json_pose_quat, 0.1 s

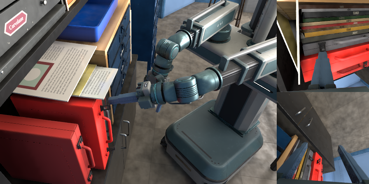R 536 -79 763, 33 6 -94, -18 98 0, 80. L 717 -59 907, 67 -66 -34, -24 24 -94, 0. Camera 955 387 1418, -44 -58 -69, -80 60 1
{"right": {"position": [0.536, -0.079, 0.763], "rotation": [0.171, -0.090, 0.981, 0.016], "gripper": 0.080}, "left": {"position": [0.717, -0.059, 0.907], "rotation": [0.223, -0.314, 0.756, -0.530], "gripper": 0.000}}

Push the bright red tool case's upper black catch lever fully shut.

{"left": {"position": [0.723, -0.055, 0.906]}}
